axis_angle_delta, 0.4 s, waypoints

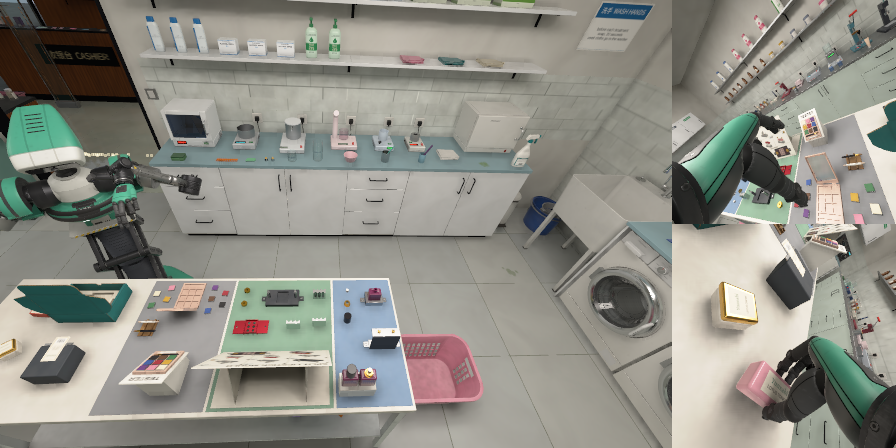R 591 -484 908, 23 -19 -96, 60 80 -2, 36, tips 17 -1 124, 23 50 123, 3 50 120, -10 40 66, -22 39 60. L 492 188 1270, 41 -7 -91, -89 16 -42, 96, tips 15 12 123, 23 -106 124, 6 -106 125, -10 -40 66, -21 -39 60. Base. Camera 1561 389 2032, -59 43 -69, 55 83 5

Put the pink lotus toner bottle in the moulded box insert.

right position: -4.6 10.0 12.7; rotation: 0.15 0.02 -0.99 17.2; gripper: 2.1; thumb: -0.3 2.7 -0.1; index: -0.3 -1.1 -0.5; middle: 0.3 -1.0 -0.6; ring: 0.0 0.0 -0.1; little: 0.0 0.0 0.0
left position: -0.1 0.0 0.1; rotation: -0.17 -0.98 0.11 0.1; thumb: 0.0 0.0 0.0; index: 0.0 0.0 0.0; middle: 0.0 0.0 0.0; ring: 0.1 0.0 0.0; little: 0.0 0.0 0.0
base: 0.0 0.0 0.0
